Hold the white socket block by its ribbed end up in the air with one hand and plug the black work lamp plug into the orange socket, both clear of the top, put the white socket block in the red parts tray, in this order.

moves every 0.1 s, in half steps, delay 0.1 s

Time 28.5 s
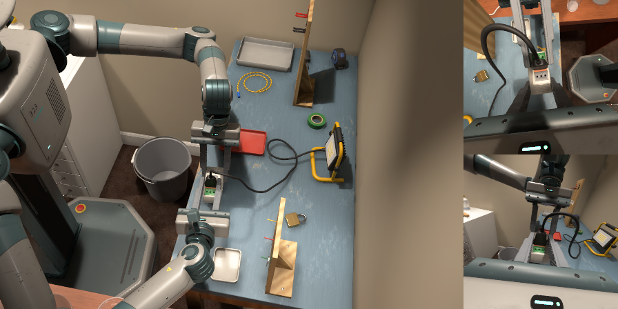C552 R489744417510521597600498490035e412734303 L491756426497594466400500509050e475717528

R498488504496500500500
hold
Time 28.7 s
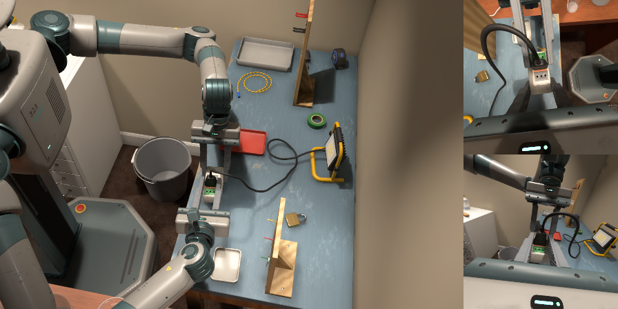C552 R489743417510522597600498490035e412734303 L491755426497594465400501509050e475717528

hold
hold
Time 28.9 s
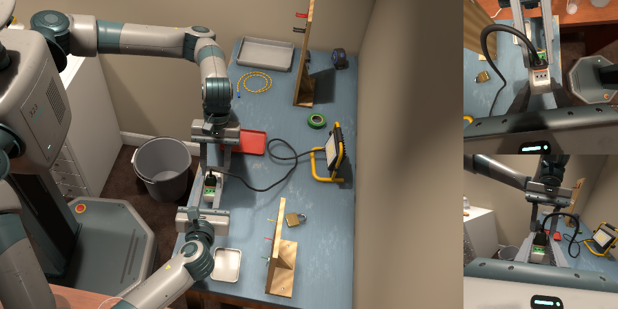C552 R489743417510523597600498490035e412733302 L491755426497593464400501509050e475717529

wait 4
R498496502502500500523
hold
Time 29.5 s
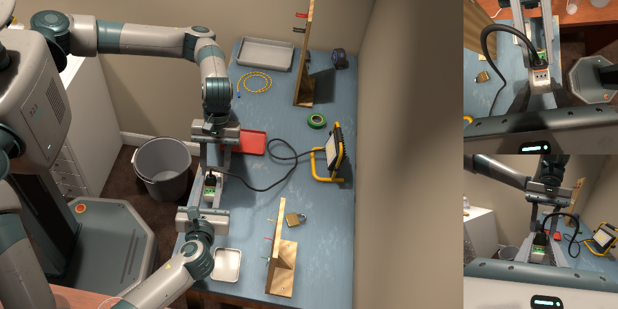C552 R489743417510523597600498490035e412732302 L491755426497593464400501509050e475717529

R498498502500500500500
hold
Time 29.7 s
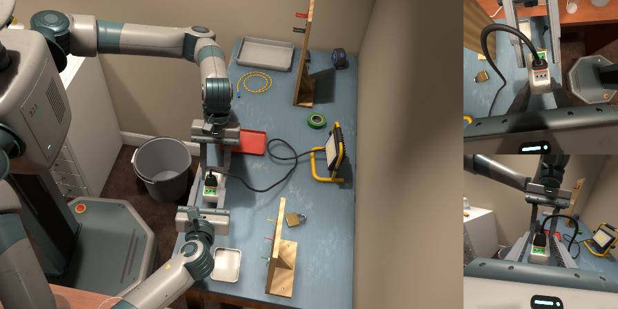C552 R489742417510523597600499490058e412733302 L491756426497594465400500509050e475717529

R496498498
R495496488
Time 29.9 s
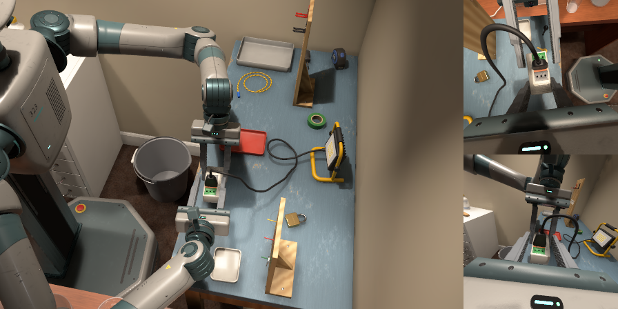C552 R489743417510523597600498490058e412732302 L491756426497594465400500509050e475717529

R495490467
R492486445
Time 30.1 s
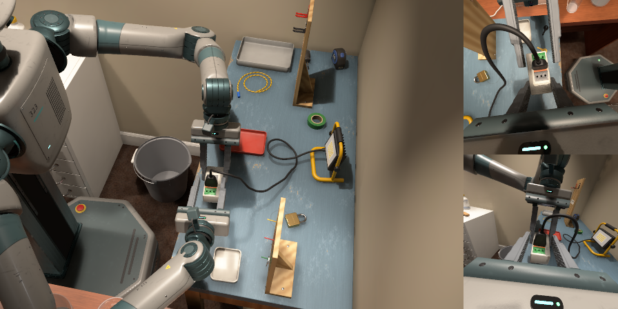C552 R488742416510523597600498490058e412732302 L491756426497594465400500509050e475717529

R490478421
R488470401e455470464
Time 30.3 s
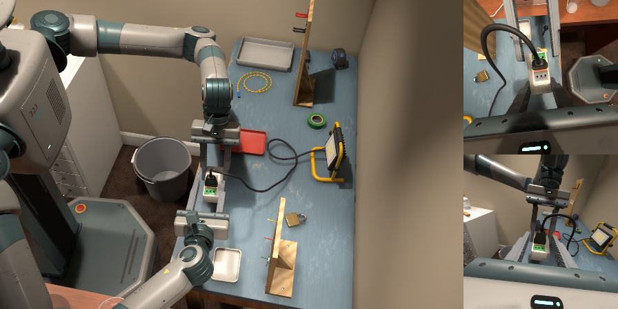C552 R488742412510523597600498490058e410731301 L491756426497594465400500509050e475717529

R487464391e455464464
R486460395e460464469
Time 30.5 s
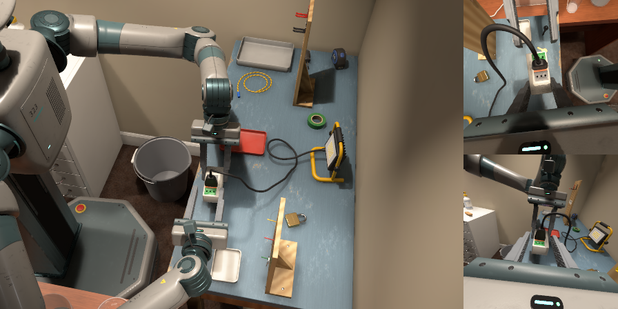C552 R487740404510523597599498490058e406729298 L491756426497594465400500509050e475717529

R489464413e470472477
R493472437
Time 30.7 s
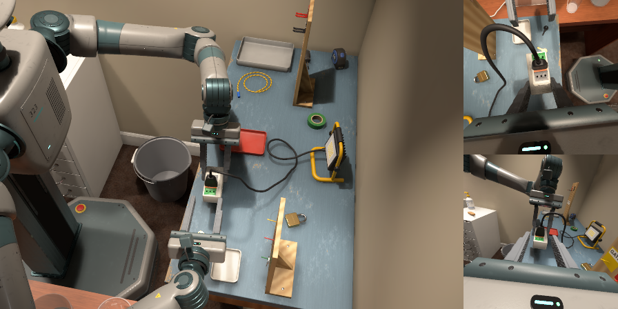C552 R486737395510523597599498490058e402726294 L491755426497594465400500509050e475717529

R495482463
hold
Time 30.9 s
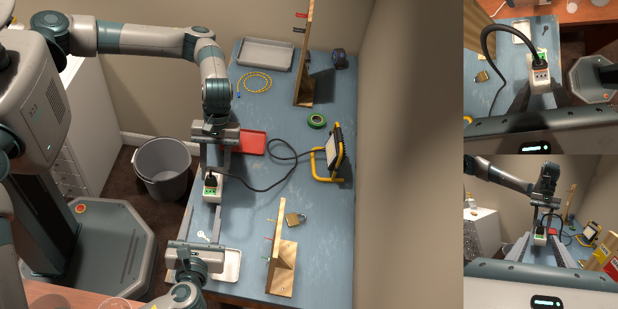C552 R486734388510523597599498490058e399724293 L491755426497594465400500509050e475717529

hold
hold
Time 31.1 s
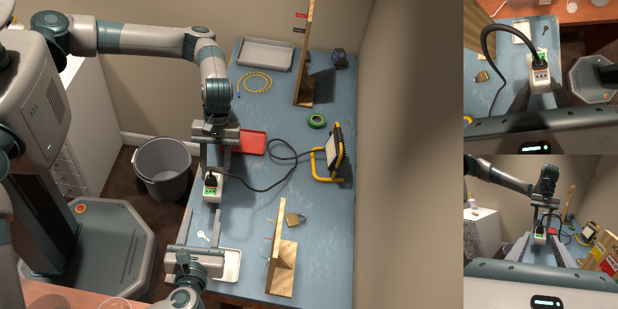C552 R486733386510523597599498490058e399723292 L491756426497594465400500509050e475717529

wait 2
L500498506500504500500
L503500512500510500500
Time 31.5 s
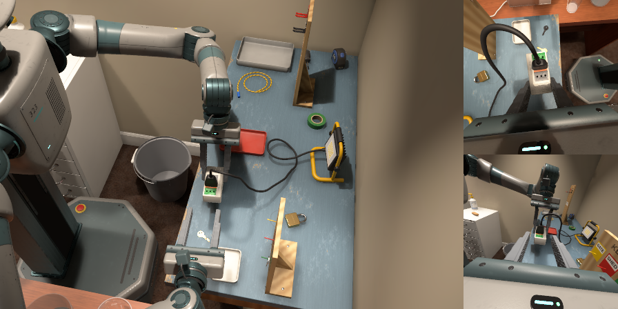C552 R485733386510523597600498490058e399723292 L491756426497594465400500509050e475717529

L510500525500520500500
L517502537498530500500
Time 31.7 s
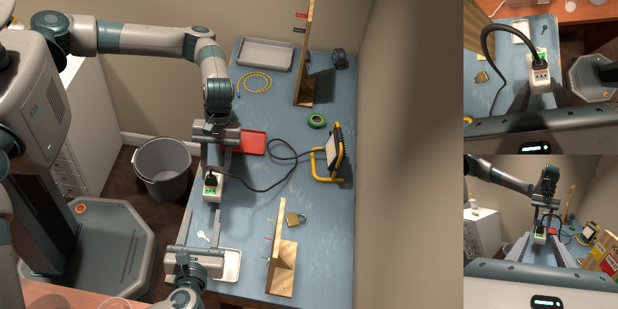C552 R485733386510523597600498490058e399723292 L491756427495594465401500514050e475717529

R498496502 L520504548498538500500
L524506552498544500500
